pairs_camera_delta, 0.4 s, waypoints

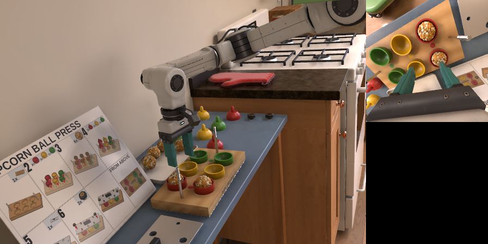R -6 99 1113, 14 92 36, -65 36 -67, 62. Base. Camera 598, -14 -92 -36

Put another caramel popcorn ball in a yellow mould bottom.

position x=-92 y=-26 z=+114 rotation rx=+1.5 ry=+7.7 rz=+3.5 | base forward=+0 left=+0 turn_left=+0.0
